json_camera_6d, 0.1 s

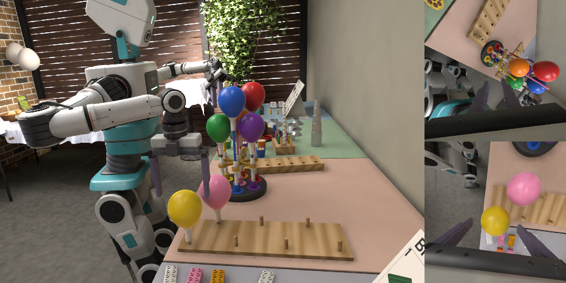R -83 142 827, 8 95 29, 98 -2 -20, 128. L 25 -185 1387, 4 83 -55, 59 -46 -66, 35. Base. Camera 550, -8 -95 -29
{"right": {"position": [-0.083, 0.142, 0.827], "rotation": [0.189, -0.298, 0.936, 0.979, -0.021, -0.204], "gripper": 0.128}, "left": {"position": [0.025, -0.185, 1.387], "rotation": [0.803, 0.301, 0.514, 0.594, -0.462, -0.658], "gripper": 0.035}, "base": [0.000, 0.000, 0.000]}

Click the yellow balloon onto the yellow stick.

{"right": {"position": [-0.082, 0.145, 0.828], "rotation": [0.189, -0.299, 0.936, 0.979, -0.022, -0.204], "gripper": 0.128}, "left": {"position": [0.025, -0.185, 1.387], "rotation": [0.803, 0.301, 0.514, 0.594, -0.462, -0.658], "gripper": 0.036}, "base": [0.000, 0.000, 0.000]}
